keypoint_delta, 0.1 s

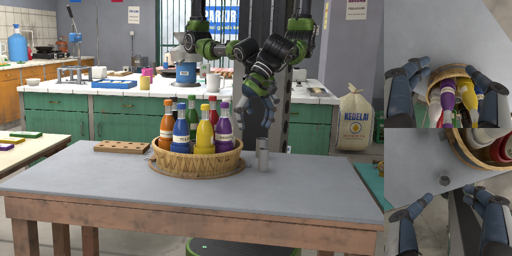R 260 274 1469, -1 100 1, -90 -1 43, 58, tips 0 -38 145, 12 37 146, -12 37 147. L 192 259 1181, 0 100 0, -91 0 -41, 67, tips 0 43 145, 12 -42 147, -12 -42 147. Base. Camera 1210, 0 23 97, 100 -1 0

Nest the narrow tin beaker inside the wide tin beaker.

R510559497509500504495502494t500500500i500500500m500500500 L500500500495500498504500501t500500500m500499500 B500500500
